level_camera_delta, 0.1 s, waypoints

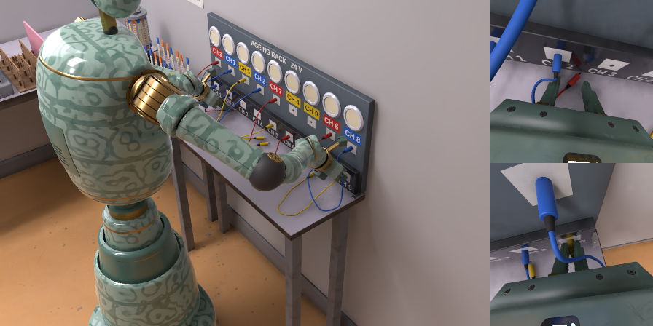R 244 1090 1353, 53 77 36, 56 0 -83, 11. L -136 1119 1854, 59 72 37, 53 1 -85, 41. Base. Camera 1149, -3 60 80, 100 5 0

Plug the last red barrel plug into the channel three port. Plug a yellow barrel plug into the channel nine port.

R500500502500499500489 L514514506501505496499 B500500500
